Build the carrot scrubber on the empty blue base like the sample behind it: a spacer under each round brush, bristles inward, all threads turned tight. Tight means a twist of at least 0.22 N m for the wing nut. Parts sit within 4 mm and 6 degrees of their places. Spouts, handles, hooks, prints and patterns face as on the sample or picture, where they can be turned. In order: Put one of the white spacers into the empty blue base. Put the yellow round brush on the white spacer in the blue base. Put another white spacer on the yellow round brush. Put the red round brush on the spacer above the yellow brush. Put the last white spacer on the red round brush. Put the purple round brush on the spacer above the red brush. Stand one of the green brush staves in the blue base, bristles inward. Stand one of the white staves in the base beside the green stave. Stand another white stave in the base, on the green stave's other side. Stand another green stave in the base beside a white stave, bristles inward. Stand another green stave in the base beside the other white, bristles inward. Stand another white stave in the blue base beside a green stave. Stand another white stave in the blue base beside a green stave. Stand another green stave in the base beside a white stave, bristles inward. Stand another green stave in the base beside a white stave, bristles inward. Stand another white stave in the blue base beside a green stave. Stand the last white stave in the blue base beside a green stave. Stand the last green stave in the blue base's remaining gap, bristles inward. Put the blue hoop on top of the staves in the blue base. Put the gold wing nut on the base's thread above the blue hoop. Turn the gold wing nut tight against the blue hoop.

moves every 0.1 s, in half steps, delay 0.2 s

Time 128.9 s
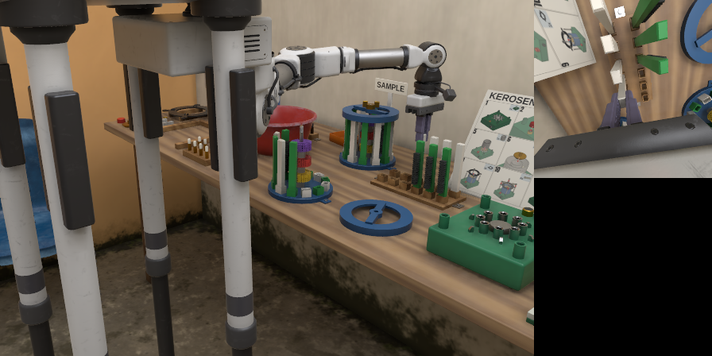C521 R606604600500600500422500438011e516550584

R468436505500480500500
R437448508500472500500e443480518
R409464511500466500500
R393482515498464500500
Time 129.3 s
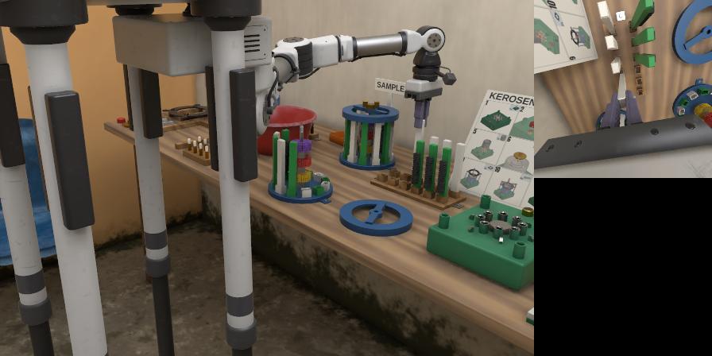C521 R603592601500600500426501432011e514544584

R389492515498464502500
R389498513500466502500
R389498513500468500500
R389498515500468500500
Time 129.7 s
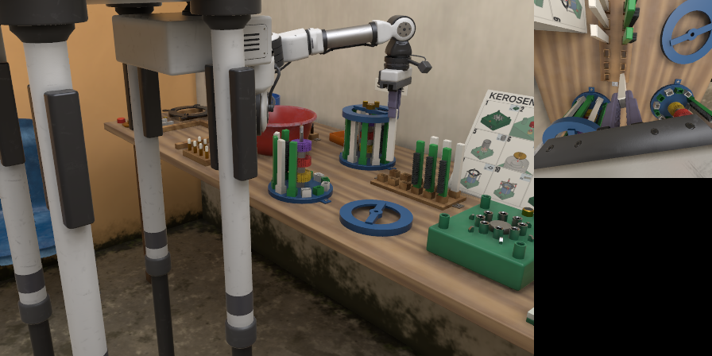C521 R583587603501600500445500416011e494542588

R389500515498468500500
R389500513498468502500
R389500513500468502500
R389500515500468502500
